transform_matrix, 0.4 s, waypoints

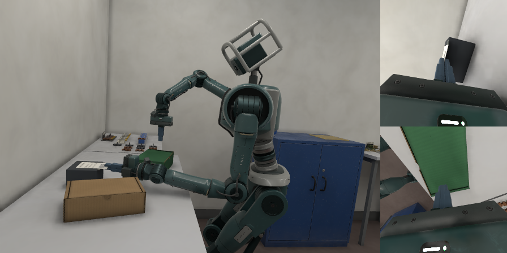R 463 -67 145, 0 0 -100, 100 4 0, 0. L 569 269 75, 100 2 2, 2 0 -100, 0. Base. Camera 89 1140 379, 18 -98 -12, -98 -19 8
right matrix: -0.042 0.999 0.002 0.463 0.999 0.042 0.004 -0.067 0.004 0.002 -1.000 0.145; gripper: 0.000
left matrix: 0.021 0.016 1.000 0.569 -1.000 -0.002 0.021 0.269 0.002 -1.000 0.016 0.075; gripper: 0.000
base: 0.000 0.000 0.000

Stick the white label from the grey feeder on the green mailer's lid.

left matrix: -0.122 0.012 0.992 0.565 -0.992 0.002 -0.122 0.263 -0.003 -1.000 0.012 0.107
